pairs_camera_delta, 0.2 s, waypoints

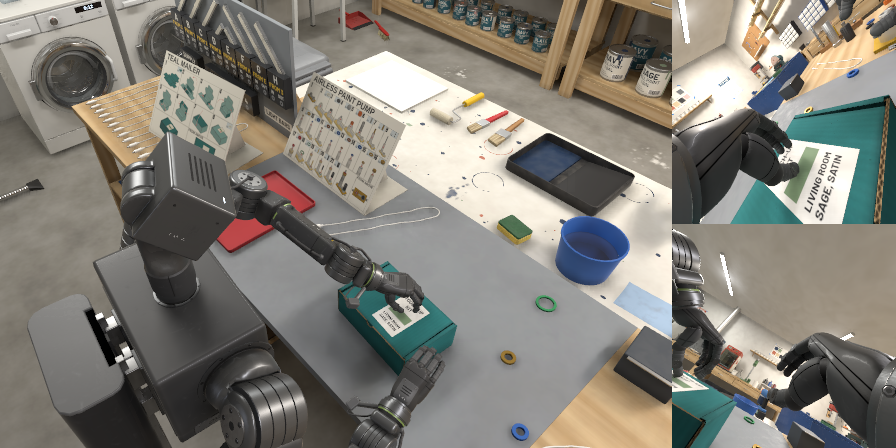R 179 275 1060, 52 -24 82, 31 -84 -45, 26, tips 13 20 104, 18 58 105, 4 58 106, -10 59 102, -23 61 92. L 169 199 1222, 35 69 63, -94 21 29, 20, tips 12 -23 104, 18 -55 105, 3 -56 105, -11 -56 102, -23 -58 92. Base. Camera 1089, 0 -72 -69

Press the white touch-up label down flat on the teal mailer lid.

R: position x=+0 y=+0 z=+0 grip=-1 thumb thumb_x=+1 thumb_y=+1 thumb_z=+0 index index_x=+0 index_y=+0 index_z=+0 middle middle_x=+0 middle_y=+0 middle_z=+0 ring ring_x=+0 ring_y=+0 ring_z=+0 little little_x=+1 little_y=+0 little_z=+0 | L: position x=-1 y=+4 z=+1 grip=-1 thumb thumb_x=+0 thumb_y=+0 thumb_z=+0 index index_x=+0 index_y=+0 index_z=+0 middle middle_x=+0 middle_y=+0 middle_z=+1 ring ring_x=+0 ring_y=-1 ring_z=+0 little little_x=+0 little_y=+0 little_z=+0 | base forward=+0 left=+0 turn_left=+0.0
